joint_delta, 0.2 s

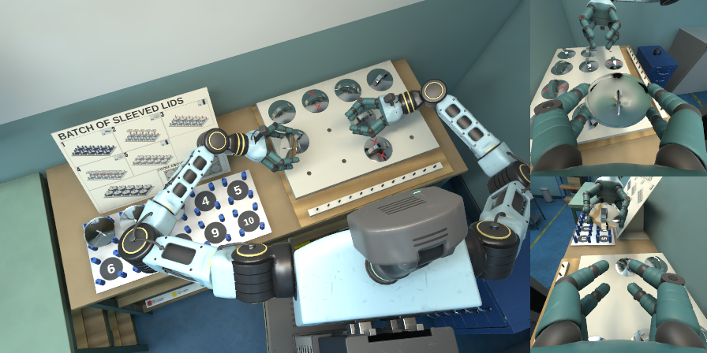R joints 49 45 -53 87 124 -68 9, 495 -78 1004, -8 91 -42, 99 13 8, 25, tips 19 -20 131, 19 21 131, -19 21 131, -19 -21 131. L joints 34 65 -46 111 126 -54 20, 432 116 1005, 5 -90 -44, -100 -6 3, 73, tips 19 44 131, 19 -45 131, -19 -47 131, -19 47 131. Torso joints 733. Base. Camera -45 227 2057, 36 -3 -93, -10 -100 0

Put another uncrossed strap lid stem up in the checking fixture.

R617469424449365428546499t500499499i500501500m500500500r500500500 L532622488561406447603485t500491500i500514500m500515500r500487500 B500500500
